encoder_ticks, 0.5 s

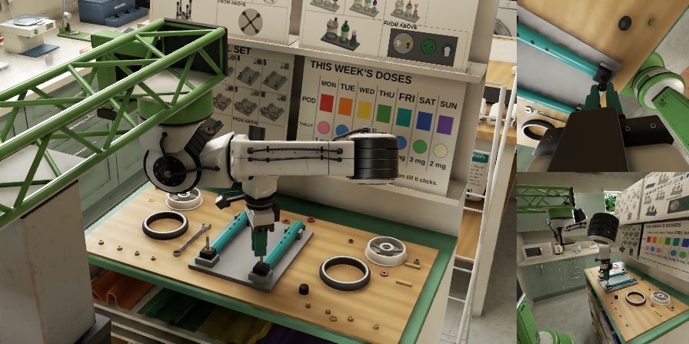R joints 75 96 -116 138 -106 69 -65, 561 -67 109, 0 0 -100, -77 -63 1, 16. Torso joints 502. Base. Camera -693 -661 1059, 80 38 -47, 43 -90 1
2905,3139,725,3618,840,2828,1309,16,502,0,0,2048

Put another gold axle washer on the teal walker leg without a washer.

2900,3121,704,3607,815,2824,1312,0,502,0,0,2048
